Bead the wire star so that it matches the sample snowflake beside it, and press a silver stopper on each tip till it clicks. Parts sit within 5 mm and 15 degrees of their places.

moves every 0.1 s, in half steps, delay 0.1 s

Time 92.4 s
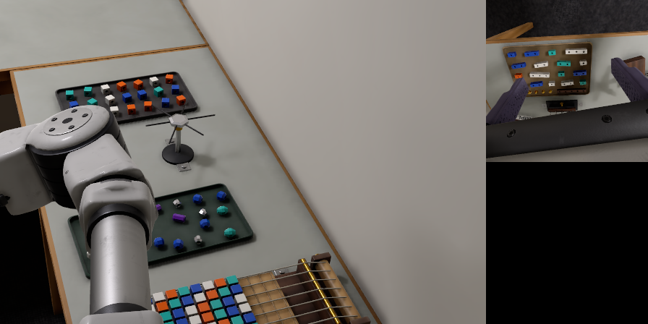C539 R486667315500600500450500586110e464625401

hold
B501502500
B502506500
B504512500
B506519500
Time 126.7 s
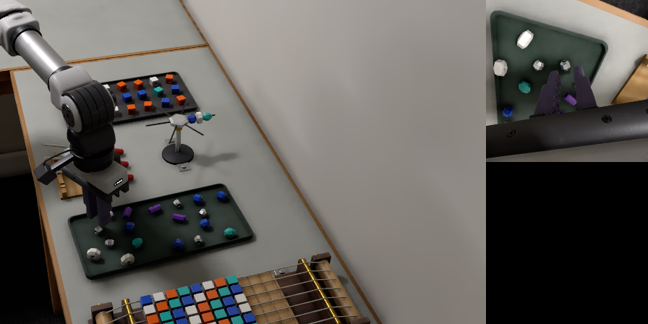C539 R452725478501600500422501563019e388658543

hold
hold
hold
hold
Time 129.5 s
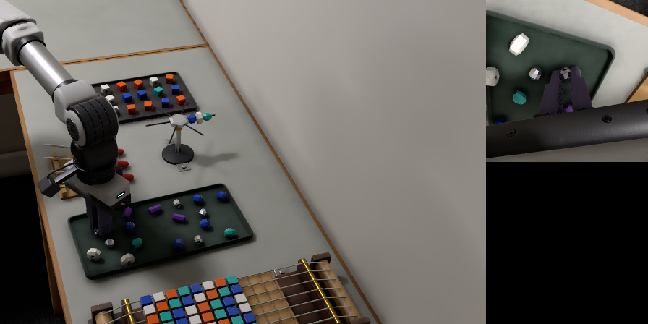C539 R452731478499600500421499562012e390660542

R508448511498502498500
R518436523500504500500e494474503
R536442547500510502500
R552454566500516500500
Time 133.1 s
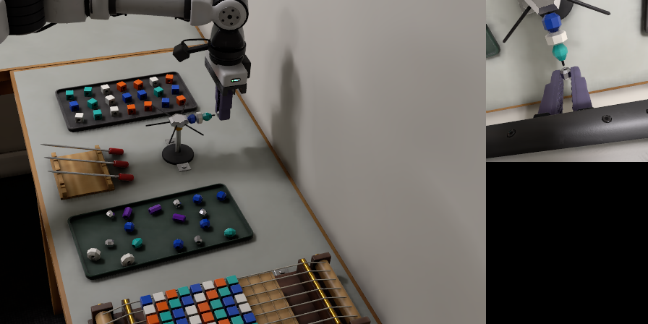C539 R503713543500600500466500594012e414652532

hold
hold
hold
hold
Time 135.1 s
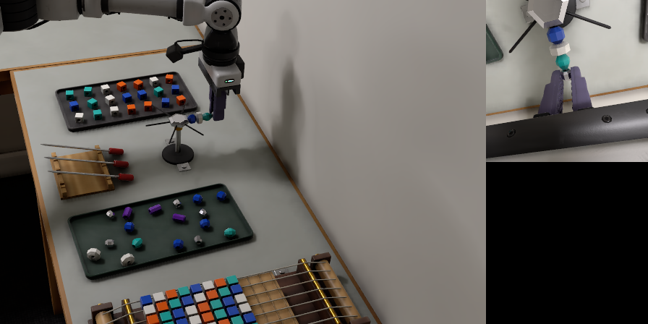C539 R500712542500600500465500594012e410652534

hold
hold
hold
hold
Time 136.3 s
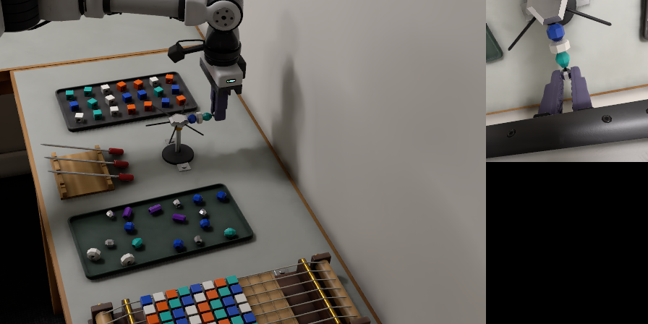C539 R501712542500600500466500594012e411652534

hold
hold
R502498502
R509498505
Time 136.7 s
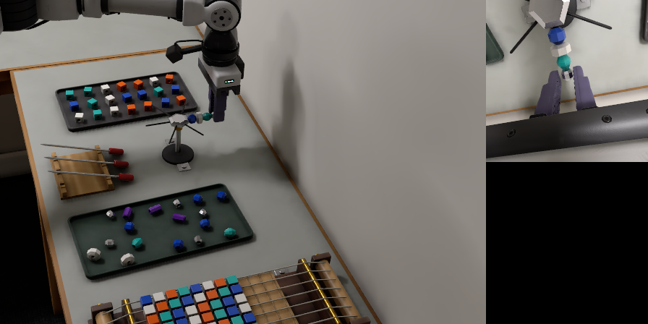C539 R500712541500600500466500594018e410652534

R517500505
R519502507
R515502508
R509500505500500498500
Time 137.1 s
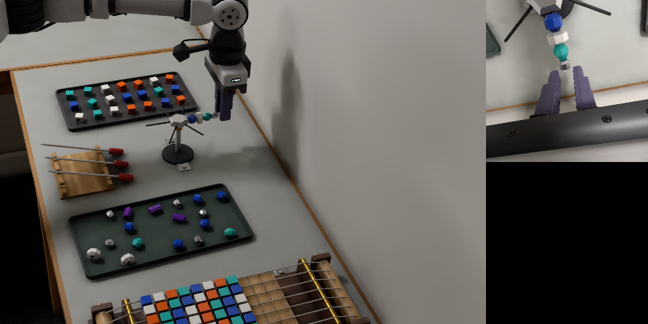C539 R503712543500600500466500594018e413652532

hold
hold
R500500500500500500482
hold
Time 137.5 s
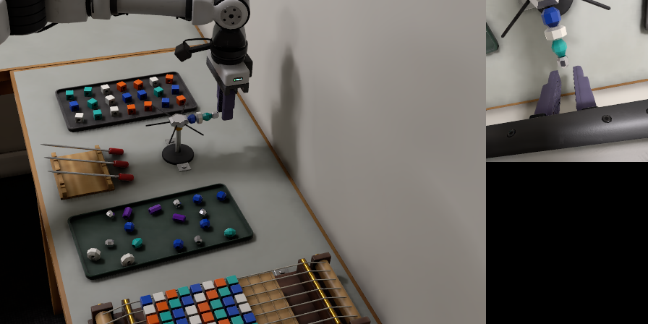C539 R504712543500600500466500594018e414652532

hold
hold
hold
hold
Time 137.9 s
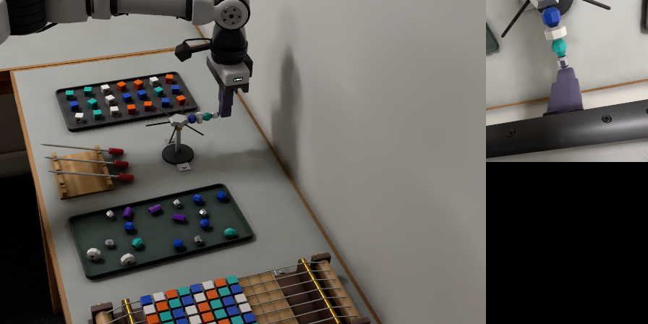C539 R504712543500600500466500594000e414652532

hold
R498500498
R493500497
R489500496
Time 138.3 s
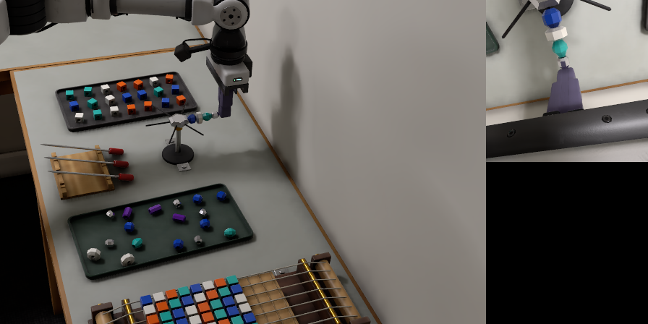C539 R504712543500600500466500594000e414652532

R487500496
R483500493
R478500491
R478500491
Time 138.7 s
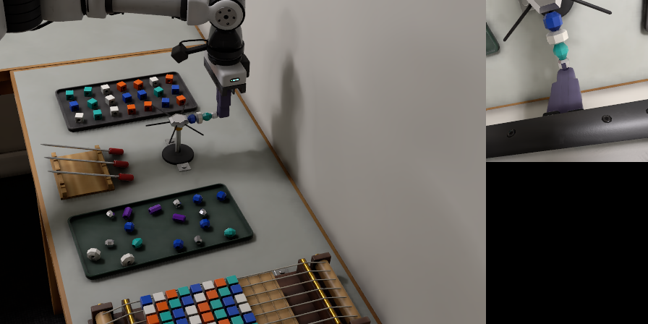C539 R503712542503600501466500594000e412652534

hold
R487502496
R494502499
R498502500
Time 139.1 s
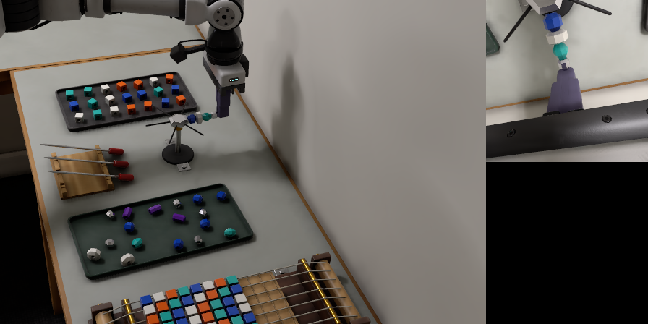C539 R503712542503600501466500594000e411652534

R502500502499500506518
R502500502
hold
hold
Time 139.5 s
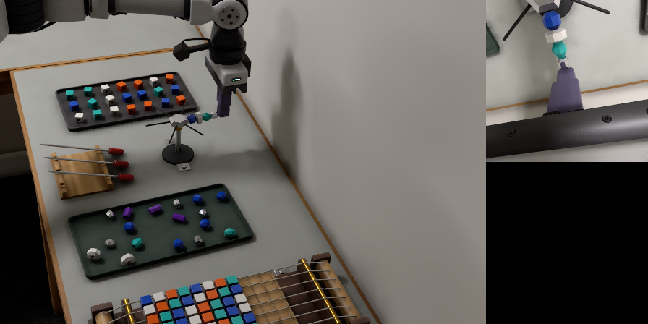C539 R503712543500600500466500594009e414652532

hold
hold
R498500500
R491500495
R483500493
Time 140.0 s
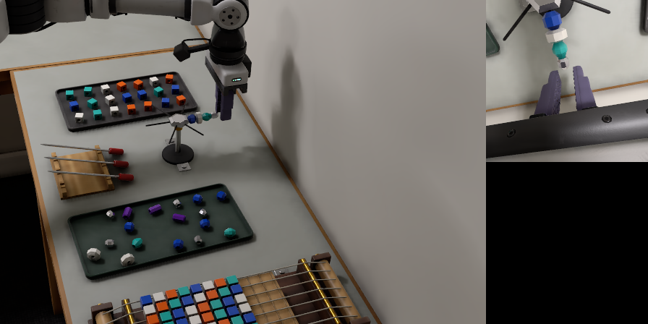C539 R503712542500600500466500594018e413652533

R483500495
R488500498
R495500497
hold
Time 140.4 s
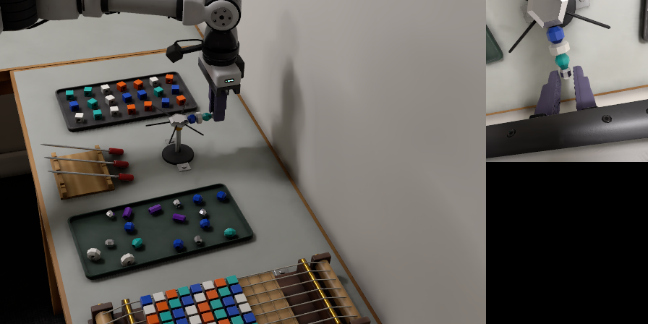C539 R500712541500600500466500594018e410652534

hold
R500500500500500500482
hold
hold
hold
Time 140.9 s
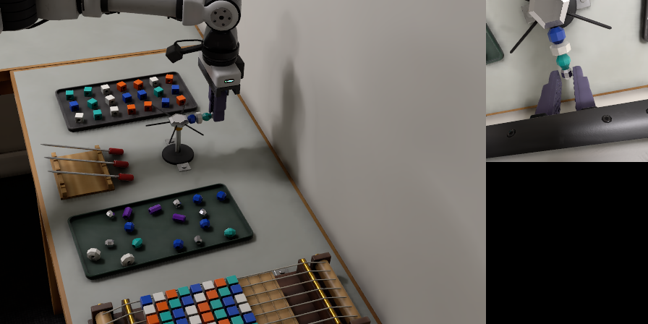C539 R500712541500600501466499594013e410652534

hold
R502500500
R504500501
hold
hold
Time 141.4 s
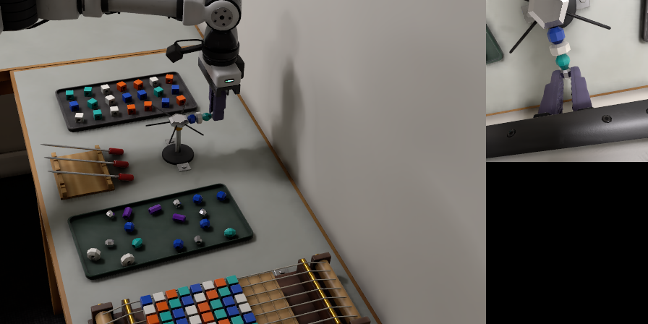C539 R500712541499600500465500594012e410652534

R504500501500500498510
R504500501500500498507
hold
hold
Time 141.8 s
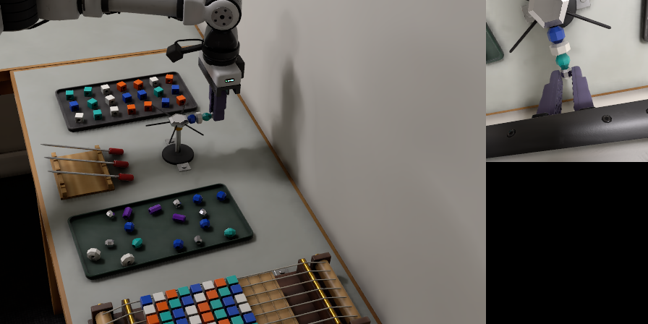C539 R500712541500600500465500594021e410652534

R500498500
R500484500
R498470498
R491466483
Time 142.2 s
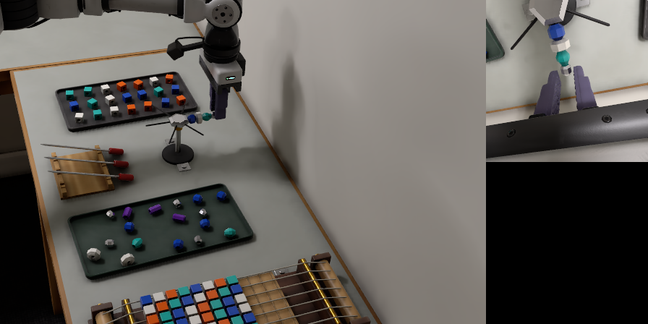C539 R501710541500600500465500594019e411651534

R482474464500496500500e477492510
R468486438500492500500e468496515
R458494416500490500500e462498516
R452498405500488500500e464500516
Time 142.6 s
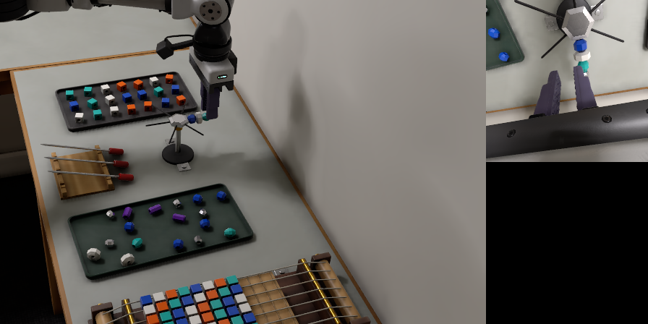C539 R494705529501600501461500592019e404649537

R451502403498486500500
R451510403498484500500
R452524405498484502500
R457542412498484502500
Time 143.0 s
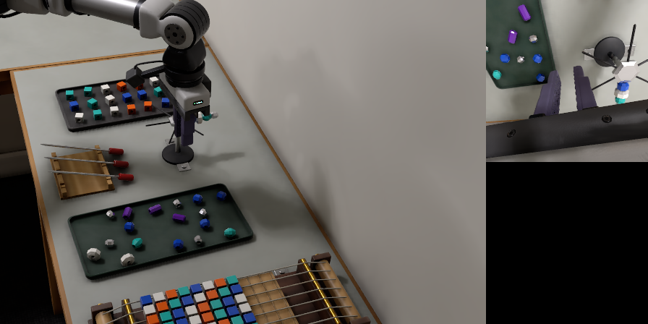C539 R484707511501600501452500588019e399649539

R461560421498486500500
R467566437498488500500
R476562451500490500500
R485548468500494500500
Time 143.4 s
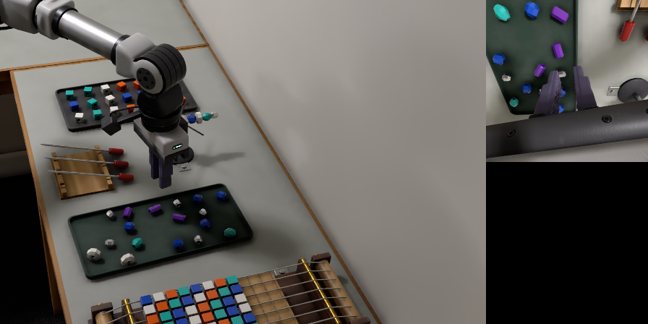C539 R476719495500600500443500582019e398654540

R491530481
R497514492
R500504498
hold
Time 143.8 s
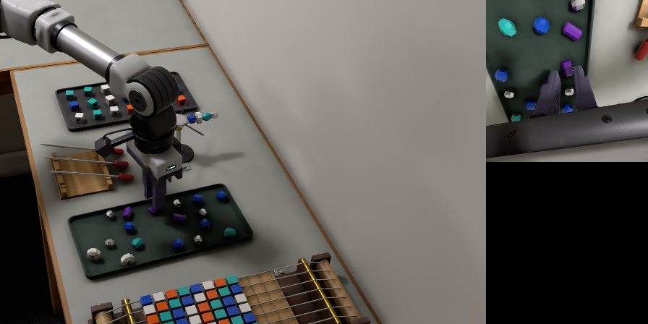C539 R474725492500600500442500581019e398658540

hold
R500512502500498500500
R500524502498496500500
R500528502
R500524502
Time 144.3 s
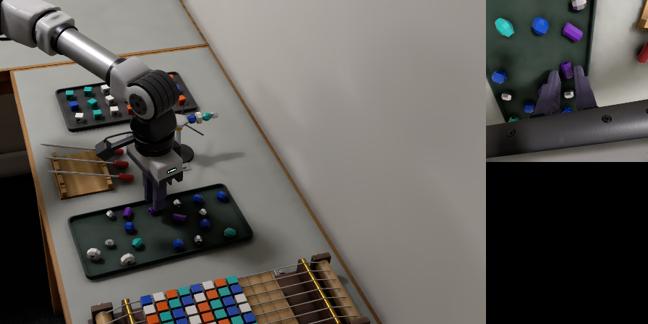C539 R474727492500600500441500581019e398659540

R500516500
R500508498
hold
R500500500
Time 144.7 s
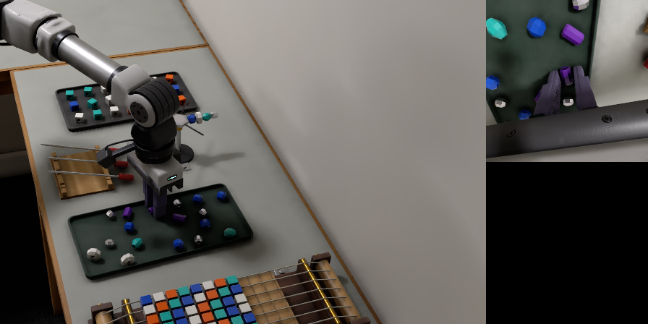C539 R474731492500600499440500580019e398661539

R500500500500500500481
hold
hold
hold
hold
